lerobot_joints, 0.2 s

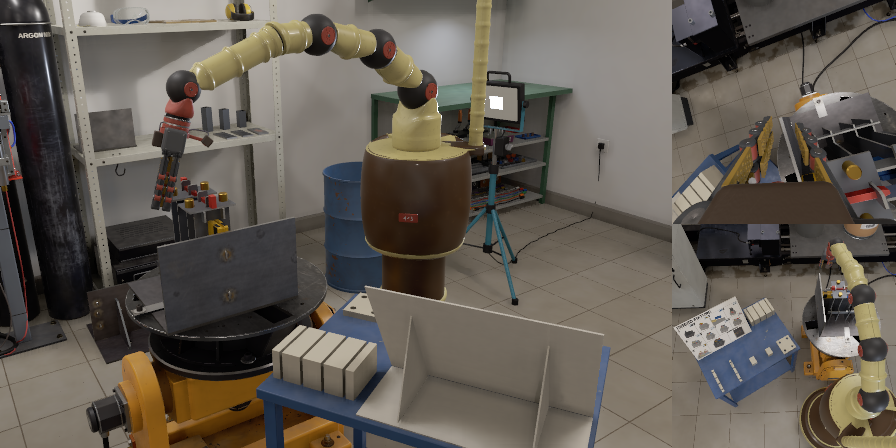R joints 38 52 14 43 0 52 22, 738 -548 975, 24 -20 -95, -85 -52 -11, 36. Torso joints 225. Base. Camera 2057 209 1439, -91 -22 -34, -23 97 -1
{"j1.pos": 37.7, "j2.pos": 52.1, "j3.pos": 14.3, "j4.pos": 43.3, "j5.pos": -0.4, "j6.pos": 51.9, "j7.pos": 21.9, "grip.pos": 27, "t1.pos": 225.3, "forward.pos": 0.0, "left.pos": 0.0, "turn_left.pos": 0.0}

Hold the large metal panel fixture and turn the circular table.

{"j1.pos": 36.5, "j2.pos": 53.6, "j3.pos": 16.7, "j4.pos": 43.3, "j5.pos": -3.4, "j6.pos": 42.6, "j7.pos": 28.4, "grip.pos": 27, "t1.pos": 225.3, "forward.pos": 0.0, "left.pos": -0.1, "turn_left.pos": 0.0}
